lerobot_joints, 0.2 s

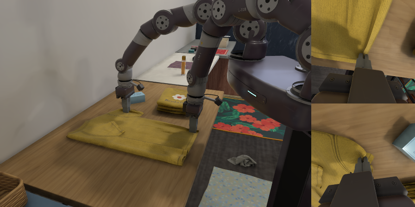R joints 26 71 22 48 0 39 -1, 514 -415 15, 0 0 -100, -43 -90 -1, 5. L joints -66 57 29 73 0 20 40, 233 -201 15, 1 -1 -100, -44 -90 0, 4. Torso joints 795. Base. Camera 457 640 504, -7 -91 -40, -100 8 0
{"right_j1.pos": 26.4, "right_j2.pos": 71.0, "right_j3.pos": 21.6, "right_j4.pos": 48.2, "right_j5.pos": 0.4, "right_j6.pos": 39.0, "right_j7.pos": -1.2, "right_grip.pos": 5, "left_j1.pos": -66.1, "left_j2.pos": 57.2, "left_j3.pos": 29.2, "left_j4.pos": 72.7, "left_j5.pos": -0.4, "left_j6.pos": 20.4, "left_j7.pos": 40.4, "left_grip.pos": 4, "t1.pos": 794.5, "forward.pos": 0.0, "left.pos": 0.0, "turn_left.pos": 0.0}

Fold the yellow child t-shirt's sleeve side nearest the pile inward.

{"right_j1.pos": 26.4, "right_j2.pos": 71.4, "right_j3.pos": 21.6, "right_j4.pos": 48.0, "right_j5.pos": 0.5, "right_j6.pos": 39.0, "right_j7.pos": -1.4, "right_grip.pos": 7, "left_j1.pos": -65.9, "left_j2.pos": 57.4, "left_j3.pos": 29.3, "left_j4.pos": 72.7, "left_j5.pos": -0.5, "left_j6.pos": 20.3, "left_j7.pos": 40.3, "left_grip.pos": 7, "t1.pos": 794.2, "forward.pos": 0.0, "left.pos": 0.0, "turn_left.pos": 0.0}
